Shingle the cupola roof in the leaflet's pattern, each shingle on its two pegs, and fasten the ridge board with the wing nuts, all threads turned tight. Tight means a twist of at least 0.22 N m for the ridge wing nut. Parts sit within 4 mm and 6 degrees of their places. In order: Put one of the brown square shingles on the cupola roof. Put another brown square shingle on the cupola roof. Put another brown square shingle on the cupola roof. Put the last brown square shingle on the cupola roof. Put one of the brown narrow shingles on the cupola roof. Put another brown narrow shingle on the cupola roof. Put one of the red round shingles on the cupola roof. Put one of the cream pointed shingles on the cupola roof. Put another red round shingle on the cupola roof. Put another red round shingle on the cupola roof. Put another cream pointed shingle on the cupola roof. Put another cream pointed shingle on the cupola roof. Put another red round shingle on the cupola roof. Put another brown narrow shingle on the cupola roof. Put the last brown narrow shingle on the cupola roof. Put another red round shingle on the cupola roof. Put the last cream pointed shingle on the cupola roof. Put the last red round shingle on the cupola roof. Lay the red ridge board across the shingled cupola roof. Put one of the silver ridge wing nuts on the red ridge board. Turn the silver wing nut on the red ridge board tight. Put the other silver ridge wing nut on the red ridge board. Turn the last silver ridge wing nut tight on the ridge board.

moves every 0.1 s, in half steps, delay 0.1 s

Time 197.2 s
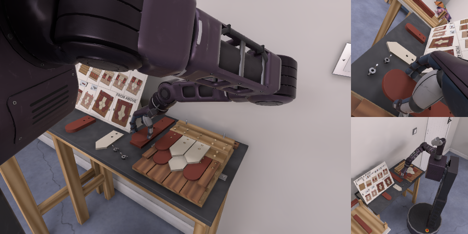C530 R481598387496600495418500557041t513514604i519567605m505568605r491536547l482535543e548530340

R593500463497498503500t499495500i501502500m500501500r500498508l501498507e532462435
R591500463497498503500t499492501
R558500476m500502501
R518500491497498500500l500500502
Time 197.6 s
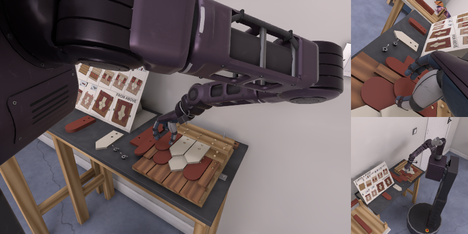C530 R500598380494600493417499556041t513513604i520566605m505567605r491534554l482533549e555522326

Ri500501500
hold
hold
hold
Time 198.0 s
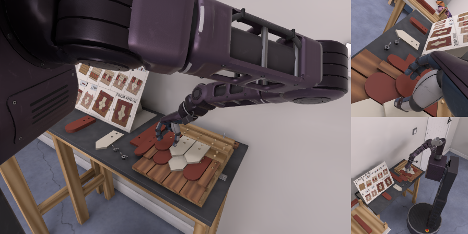C530 R500598379494600492417500555043t512511605i520567605m505568606r491534555l482533550e555521325

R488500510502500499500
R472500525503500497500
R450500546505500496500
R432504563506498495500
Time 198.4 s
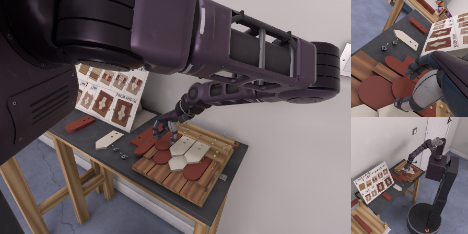C530 R497598383495600493417500555044t512511605i520567605m505568606r491534555l482533550e554522327

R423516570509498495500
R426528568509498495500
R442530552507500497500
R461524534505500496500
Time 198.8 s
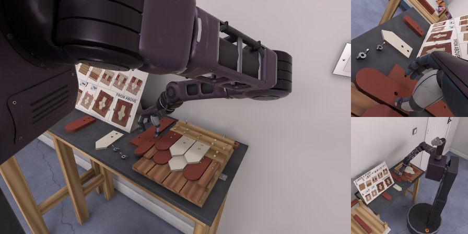C530 R483602397499600498416500554044t512511605i520567605m505568606r491534555l482533550e547529343

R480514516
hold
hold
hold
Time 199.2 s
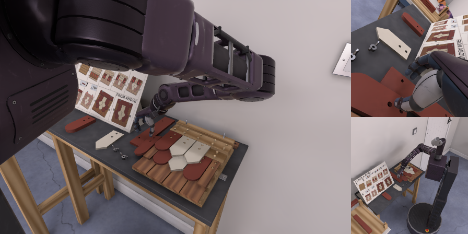C530 R479605400500600499416500554044t512511605i520567605m505568606r491534555l482533550e542532348

R497504497503500500500
R497512497
R499520498
R499522498
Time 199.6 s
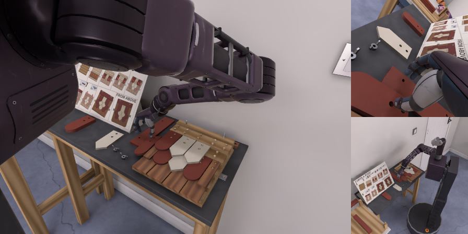C530 R479606400500600501416499554044t512511605i520567605m505568606r491534555l482533550e542533347

R497518500
R497514500
R497510500
R497510500
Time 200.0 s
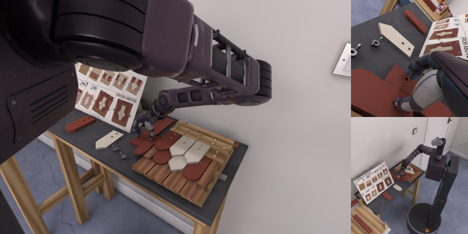C530 R479609400500600501416499554043t512512605i520567605m505568606r491534555l482533550e541535348

R496512501
R494516502
R494518502t501500500
R494518502
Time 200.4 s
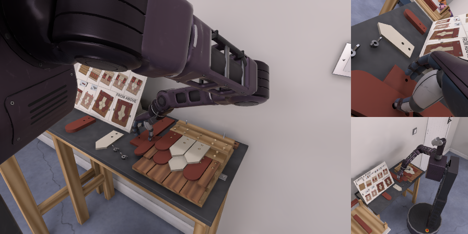C530 R478610401500600501416500554045t512510604i520567605m505568606r491534555l482533550e540535349

R495518504
R494518505e492504509
R491518508t501503500
R488518510t501505501
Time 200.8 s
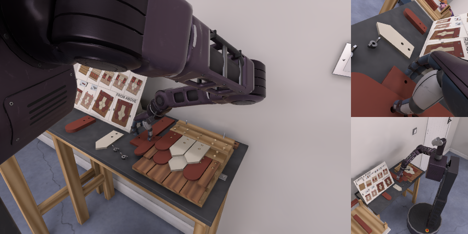C530 R477610402501600500416501555048t513507604i520567605m505568606r491534555l482533550e539535350

R485518510t500509501
R485516510t500512501
R486516511t499517500
R488514510t500521500
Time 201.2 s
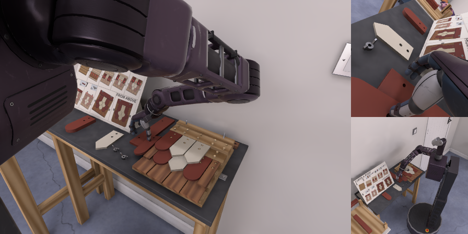C530 R474610404502600500416502555055t513500604i520567605m505568606r491534555l482533550e537536353

R491508508t500512499
Rt499508499
hold
hold
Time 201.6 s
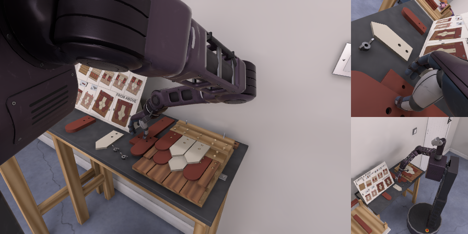C530 R473611405500600500416500554041t513514604i520567605m505568606r491534555l482533550e536537354

hold
R496504501t500503500
R494504502t500502500
R493504503
R492502506
R492502506t500503500
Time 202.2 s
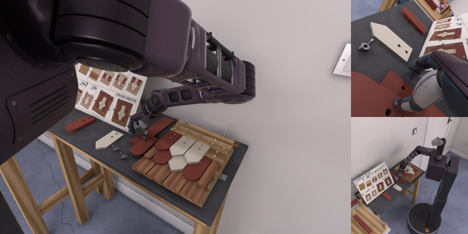C530 R473611406500600500416500554043t513512604i520567605m505568606r491534555l482533550e535537354

R494502505
R494502502t499502501
hold
hold
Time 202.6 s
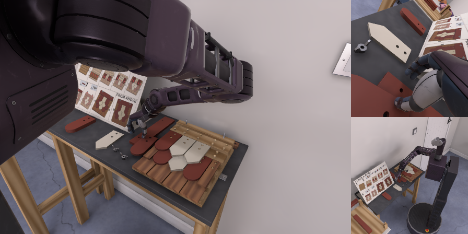C530 R472611407500600500416500554043t513512604i520567605m505568606r491534555l482533550e534537355

R499504498t499503500
hold
R499502498t499490500i500512501m500511500
R499496498t499479499i500518501m500518500
R499488498t499476497
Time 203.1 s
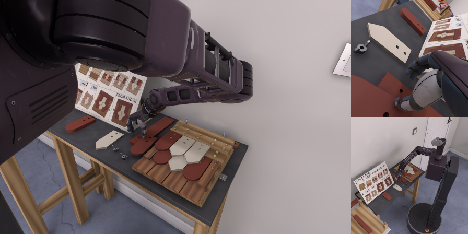C530 R472611407500600500416500554046t513511605i520570606m505570606r491534555l482533550e534537355

R499478498t500485497i500507499
R501476492500498500500t501498499
R502480480500496500500t501503501
R506488467500494500500
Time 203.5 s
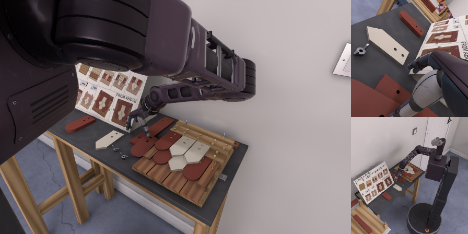C530 R472608406500600501416500554081t512490603i520585606m505585606r491534555l482533550e536535354

R509498454500492500500
R509504451500490500500
R508506455500490500500
R505506465
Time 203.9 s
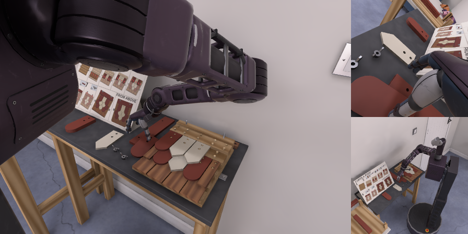C530 R474607398500600501413499549080t513493604i520585605m505586606r491534555l482533550e540534349

R502504477499496498500
R501500489
hold
hold
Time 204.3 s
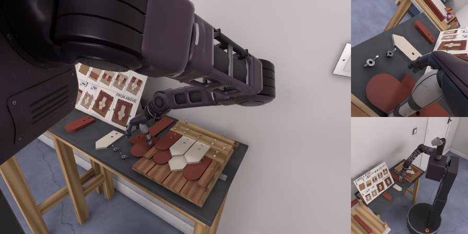C530 R475608393500600501411500546080t513493604i520585605m505586606r491534555l482533550e542534347

hold
R491500492504508505500
R486498483505516509500
R485498479506520511500
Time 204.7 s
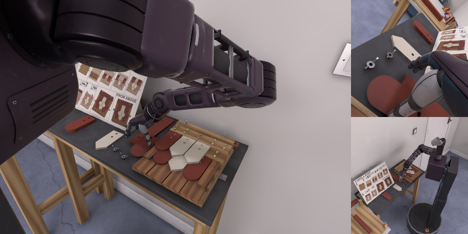C530 R474608392498600502413498549080t513493604i520585605m505586606r491534555l482533550e543535346

R485498481508520509500
R485498481508518509500
R485498481506518508500
R482498478508522509500
